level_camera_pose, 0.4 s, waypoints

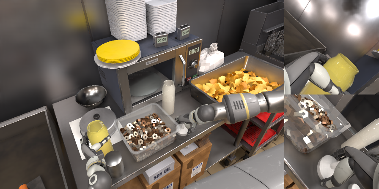R 151 729 590, 1 100 1, -65 0 76, 61, tips 12 5 105, 18 79 105, 3 79 105, -10 75 102, -23 76 91. L -222 578 456, 25 14 96, 97 0 -25, 78, tips 13 10 103, 18 -81 105, 3 -81 105, -10 -80 102, -23 -81 89. Camera 741, -5 64 77, 100 7 0
R538682398501600501435500576061t500500500i500500500m500500500r500500500l500500500 L445645364525514596597500475078t500500500i500500500m500500500r500500500l500500500

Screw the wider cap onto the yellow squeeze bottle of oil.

R538677398501600500435500576046t503534493i499474498m500491499r500498500l500499501 L445643365525514596597500475059t501455500i499522500m500510500r500506500l500504502
